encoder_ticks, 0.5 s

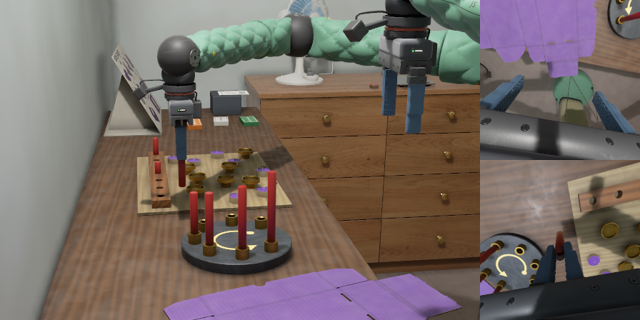R joints 96 34 -93 90 -86 90 -128, 860 -120 158, 0 -1 -100, 7 -100 1, 14. L joints 109 67 -82 133 113 -103 69, 518 293 324, 0 0 -100, 0 -100 0, 110. Torso joints 575. Base. Camera 843 1270 548, -8 -96 -28, -100 8 0
3140,2432,985,3068,1075,3070,587,14,3288,2814,1116,3556,3331,872,2827,110,575,0,0,2048

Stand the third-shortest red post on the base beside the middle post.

3137,2357,982,3099,1077,3053,693,7,3289,2813,1116,3556,3332,871,2829,110,574,0,0,2048
